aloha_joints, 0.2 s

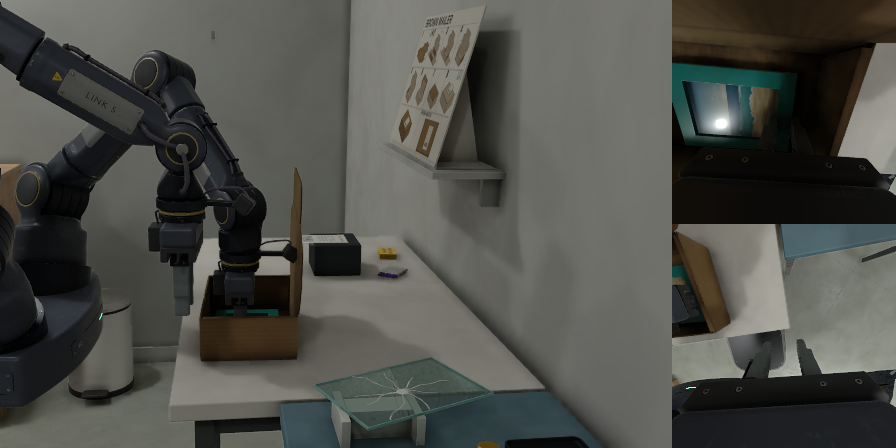R joints -8 8 -10 114 -22 59 9, 375 -265 153, 0 0 -100, 0 -100 0, 35. L joints -33 57 2 87 -24 51 54, 446 -72 26, 0 0 -100, 2 -100 0, 19. Torso joints 469. Base. Camera 505 -1268 496, 8 97 -22, 100 -8 3
[-0.583, 0.988, 0.037, 1.519, -0.417, 0.883, 0.934, 0.18, -0.135, 0.147, -0.169, 1.984, -0.378, 1.034, 0.162, 0.32, 0.469, 0.000, 0.000, 0.000]

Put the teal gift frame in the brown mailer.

[-0.586, 0.991, 0.035, 1.516, -0.418, 0.886, 0.936, 0.29, -0.135, 0.147, -0.169, 1.984, -0.378, 1.034, 0.162, 0.32, 0.469, 0.000, 0.000, 0.000]
